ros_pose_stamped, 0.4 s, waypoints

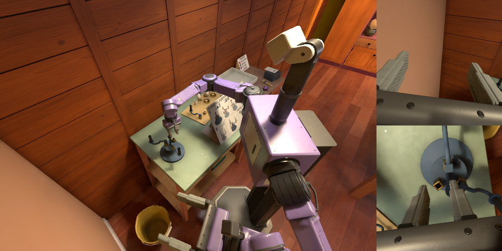R 505 -201 206, 0 0 -100, 82 57 0, 34. L 433 364 546, 94 -34 -7, -35 -93 -13, 94. Base. Camera 380 496 1001, 3 -69 -72, -100 -1 -4
right_pose: {position: {x: 0.5047, y: -0.2013, z: 0.2064}, orientation: {x: -0.462, y: -0.887, z: -0.001, w: 0.003}}
right_gripper: {position: 0.0339}
left_pose: {position: {x: 0.4330, y: 0.3645, z: 0.5457}, orientation: {x: 0.710, y: -0.175, z: 0.678, w: 0.075}}
left_gripper: {position: 0.0940}
base: {forward: 0.0000, left: 0.0000, turn_left: 0.000}

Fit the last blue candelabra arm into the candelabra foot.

right_pose: {position: {x: 0.4575, y: -0.2886, z: 0.2211}, orientation: {x: -0.425, y: -0.905, z: 0.000, w: 0.007}}
left_pose: {position: {x: 0.4327, y: 0.3635, z: 0.5463}, orientation: {x: 0.710, y: -0.176, z: 0.678, w: 0.074}}
